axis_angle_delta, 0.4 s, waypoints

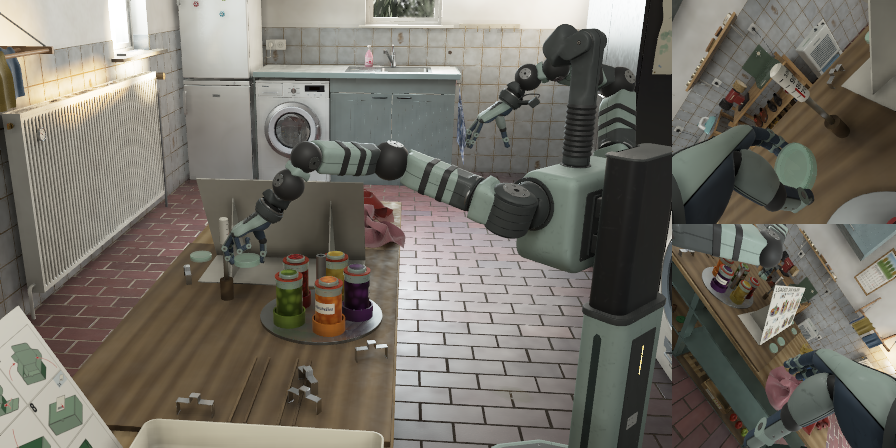R 353 -58 333, 0 -1 -100, 63 78 -1, 81, tips 13 -10 103, 18 89 104, 3 90 105, -11 90 102. L 461 649 146, 0 1 -100, -61 -79 -1, 53, tips 13 -7 105, 20 -72 105, 5 -72 105, -8 -36 47. Base. Camera -816 1450 720, 73 -61 -31, -64 -77 0

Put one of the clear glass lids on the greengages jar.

right position: 0.0 -0.1 0.0; rotation: 0.45 -0.24 -0.86 0.3; thumb: 0.0 0.0 0.0; index: 0.0 0.0 0.0
left position: -7.9 -2.5 3.0; rotation: -0.75 0.66 0.03 0.3; gripper: 3.9; thumb: 0.1 -1.2 0.0; index: -0.1 0.7 0.0; middle: 0.0 0.6 -0.1; ring: 0.0 0.0 0.0
base: 0.0 -0.1 0.0
